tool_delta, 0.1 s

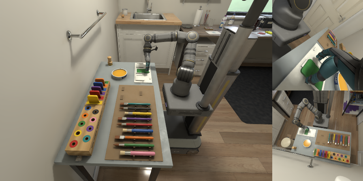R 95 535 892, -8 100 0, -3 0 -100, 67, tips 12 -1 104, 20 79 106, 6 79 105. Base. Camera 577, 1 66 75, 100 -1 0

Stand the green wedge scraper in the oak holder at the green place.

R501501524500501500499t500500500i500500500m500500500 B500500500
